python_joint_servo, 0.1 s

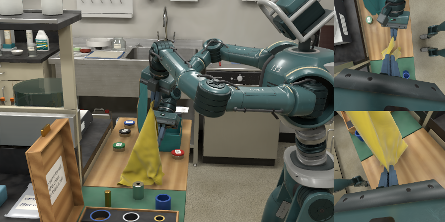R joints 95 34 -118 93 115 -26 -32, 519 -37 115, 20 62 -76, 96 -29 1, 3. L joints 97 30 -80 90 97 -82 130, 515 47 302, 16 -33 -93, -90 33 -27, 2. Torso joints 473. Base. Camera 339 1445 760, 9 -94 -33, -100 -10 1
right.servo_j([1.657, 0.586, -2.065, 1.629, 2.003, -0.453, -0.552])
right.gripper.move(0.003)
left.servo_j([1.686, 0.516, -1.393, 1.575, 1.691, -1.424, 2.268])
left.gripper.move(0.002)
torso.move(0.473)
base.move(0.000, 0.000, 0.000)

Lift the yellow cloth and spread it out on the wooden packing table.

right.servo_j([1.728, 0.625, -2.141, 1.703, 1.975, -0.398, -0.468])
right.gripper.move(0.000)
left.servo_j([1.685, 0.516, -1.394, 1.576, 1.691, -1.423, 2.267])
left.gripper.move(0.000)
